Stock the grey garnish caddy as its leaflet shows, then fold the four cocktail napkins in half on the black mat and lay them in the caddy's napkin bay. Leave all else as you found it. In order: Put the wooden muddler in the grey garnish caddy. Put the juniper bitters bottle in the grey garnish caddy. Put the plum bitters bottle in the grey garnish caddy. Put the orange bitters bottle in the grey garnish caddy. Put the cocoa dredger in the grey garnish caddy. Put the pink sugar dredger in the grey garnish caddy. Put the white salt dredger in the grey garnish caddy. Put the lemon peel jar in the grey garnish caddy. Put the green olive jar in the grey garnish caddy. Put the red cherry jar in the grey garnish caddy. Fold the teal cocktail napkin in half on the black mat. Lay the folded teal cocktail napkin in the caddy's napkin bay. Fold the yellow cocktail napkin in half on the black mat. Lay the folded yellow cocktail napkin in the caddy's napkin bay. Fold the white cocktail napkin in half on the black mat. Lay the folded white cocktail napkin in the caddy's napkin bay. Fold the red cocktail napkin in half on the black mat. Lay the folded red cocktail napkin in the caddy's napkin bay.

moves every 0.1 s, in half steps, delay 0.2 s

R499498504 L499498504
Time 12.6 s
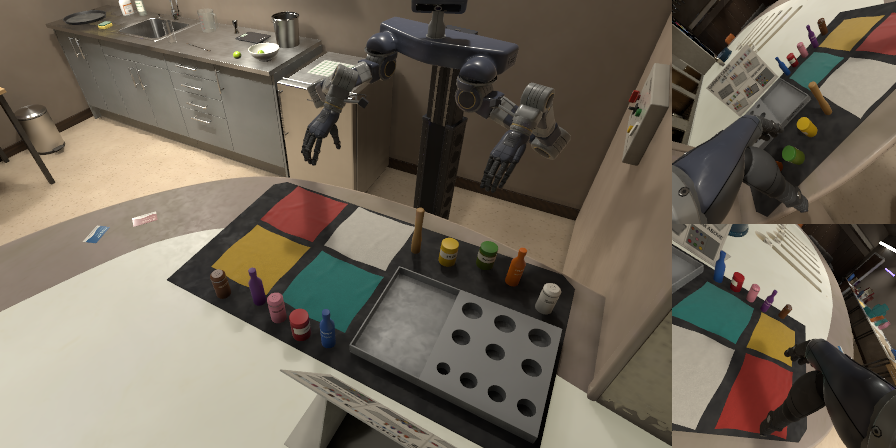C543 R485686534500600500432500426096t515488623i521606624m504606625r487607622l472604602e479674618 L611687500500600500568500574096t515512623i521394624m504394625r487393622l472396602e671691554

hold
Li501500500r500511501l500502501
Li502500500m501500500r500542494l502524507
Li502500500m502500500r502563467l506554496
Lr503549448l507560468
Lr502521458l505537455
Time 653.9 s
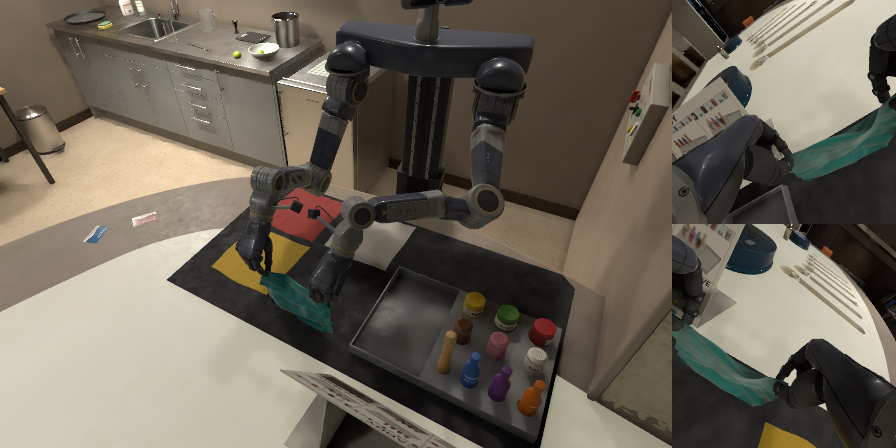C543 R449708429510599493452498412000t517539624i519553624m507545563r489543556l478542551e476699518 L487708407489599504550502586000t517460623i518446624m506455563r490457556l478458551e583667443

hold
hold
hold
hold
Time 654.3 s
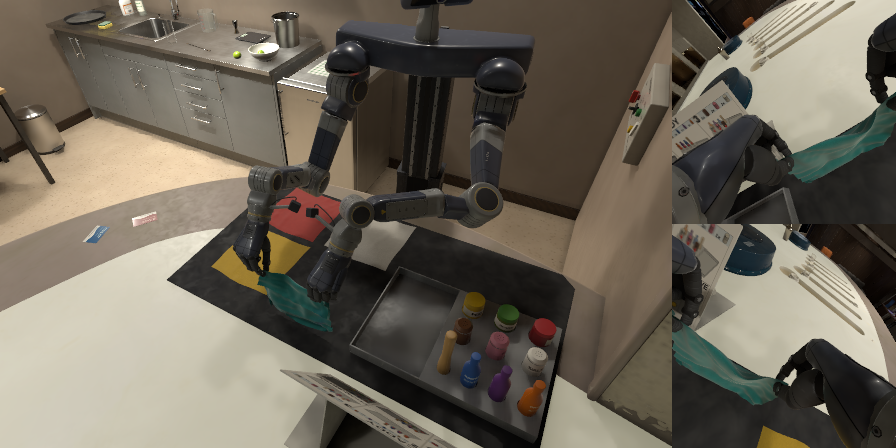C543 R448707427510599493452498412000t517539624i519553624m507545563r489543556l478542551e475698517 L486706406489599504550502586000t517460623i518446624m506455563r490457556l478458551e582667443

hold
hold
hold
hold
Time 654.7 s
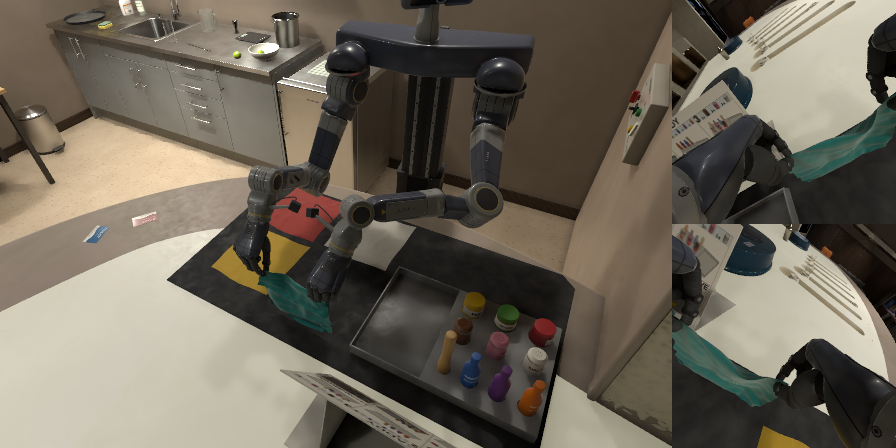C543 R448707428510599492452498412000t517539624i519553624m507545563r489543556l478542551e475698517 L486706406489599504550502586000t517460623i518446624m506455563r490457556l478458551e582667443

hold
hold
hold
hold
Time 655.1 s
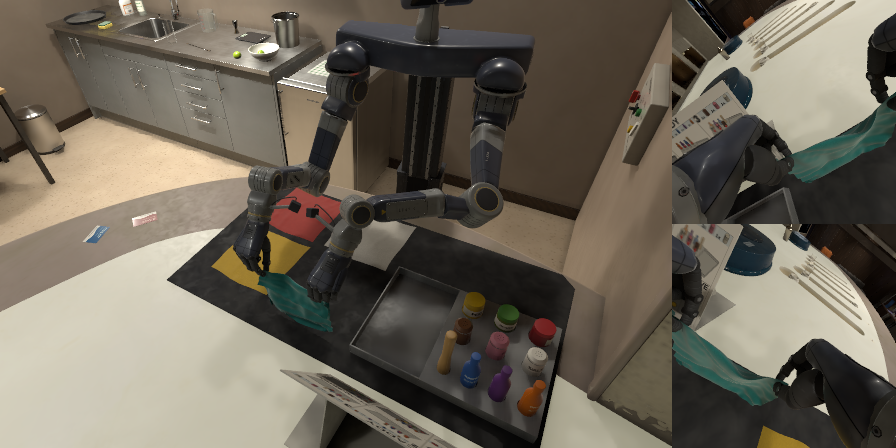C543 R448707428510599492452498412000t517539624i519553624m507545563r489543556l478542551e475698517 L486706406489599504550502586000t517459623i518446624m506455563r490457556l478458551e582667443

R502494502 L502496500
R502492500 L500494498
R500488498 L500490498
R500486498 L500488498
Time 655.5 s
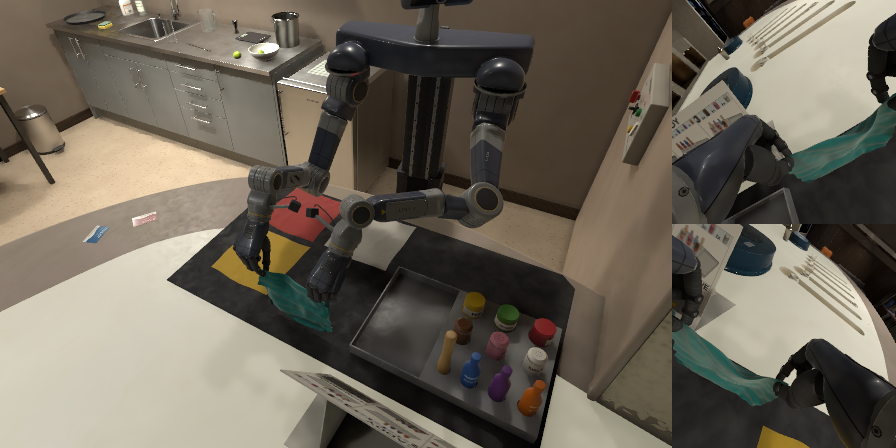C543 R448706428510599492452498412000t517539624i519553624m507545563r489543556l478542551e475698517 L486706406489599504550502586000t517459623i518446624m506455563r490457556l478458551e582666443

R500486500500500502500 L500488498
R500488498 L500490500
R500490498 L502492500500500502500
R500494500 L502494500
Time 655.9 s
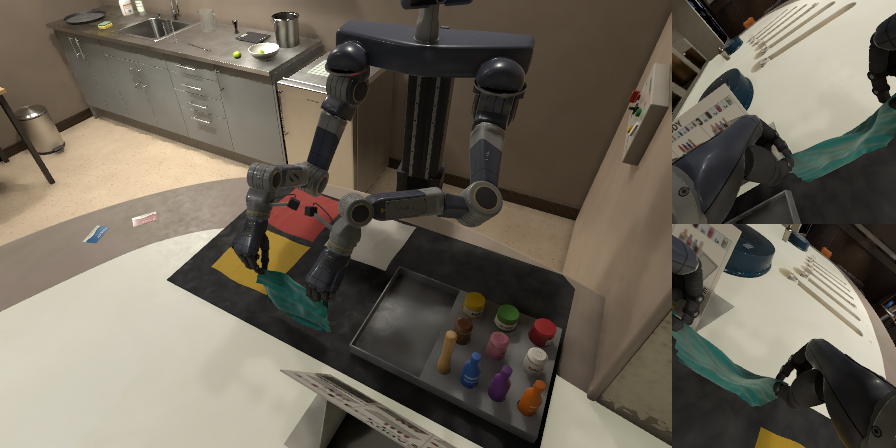C543 R447704427509599492452498412000t517539624i519553624m507545563r489543556l478542551e474697515 L485704405489599504550502586000t517459623i518446624m506455563r490457556l478458551e581665443

R502496502
hold
hold
hold
hold
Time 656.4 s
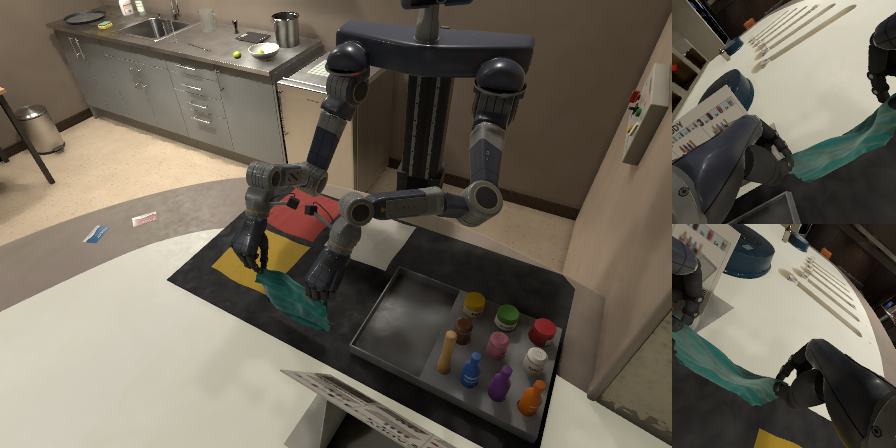C543 R447703426509599492452498412000t517539624i519553624m507545563r489543556l478542551e474697515 L485703405488599504550502586000t517459623i518446624m506455563r490457556l478458551e582665443

R505502505 L505502507
R506508509 L506506511
R510514514 L510512514
R511516518 L513516519
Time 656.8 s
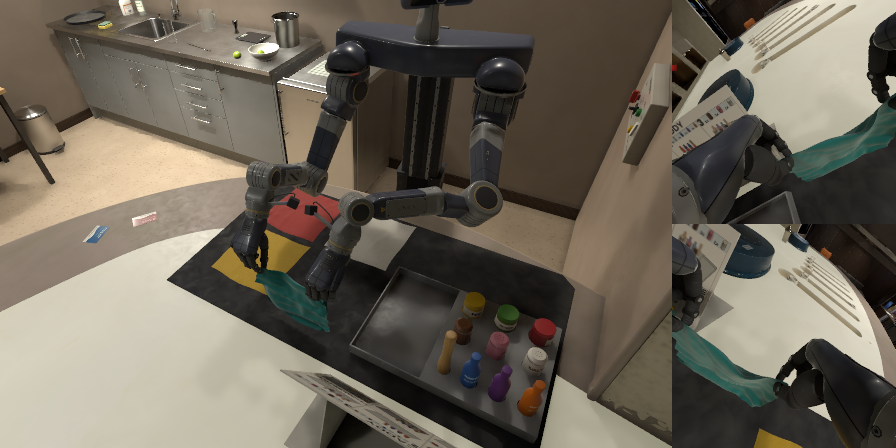C543 R447703427509599492452498412000t517539624i519553624m507545563r489543556l478542551e474697515 L485703405488599504550502586000t517459623i518446624m506455563r490457556l478458551e582665443

R512518521 L514518523
R514520523 L516520525502500498500
R516522525500500498500 L516520523
R516522525 L516520525500500500500e518512501
